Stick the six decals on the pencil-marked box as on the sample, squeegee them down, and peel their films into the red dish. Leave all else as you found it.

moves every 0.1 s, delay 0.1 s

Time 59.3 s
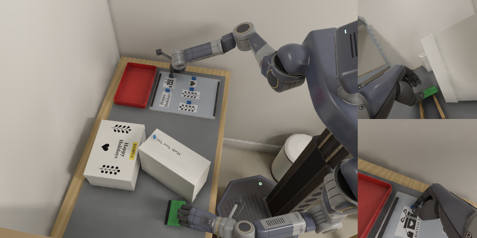C557 R492794512471595491531518593000t515540625i517553625m507543574r490540566l479539559e571710490 L508781330452580537582556486020t515471625i521436626m504435625r488435622l472433609e629765318

Rm500500497r500500497
R501495500t501507498i501493498m500500497r500500497l500500498
R501490499m500500497l501501498
R501480498m500500497r500500497l501501498e501488503
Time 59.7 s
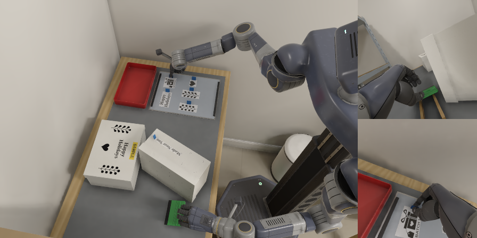C557 R492793512471595491531518594000t515540624i517552625m507544570r490540562l479540556e571709490 L508781330452580537582556486020t515471625i521436626m504435625r488435622l472433609e629765318

R502473494500499500500m500500497l500501498e505482505
R504472479500495500500e509482506
R506473463500491500500m500500497r500501498l500501498e511484506
R507475455500489500500e508487504
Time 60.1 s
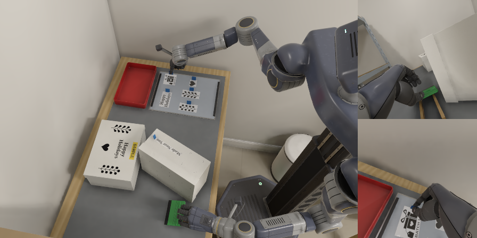C557 R493783508472595490528518594000t515540624i517551625m507544567r490540560l479541553e573703492 L508782330452580537582556486020t515471625i521436626m504435625r488435622l472433609e629765318

R507478452500488500500e506487503
R506479451499488501500m500501499r500501499e503488502
R506480451499488500500e500491501
R507480451500487500500e497491500
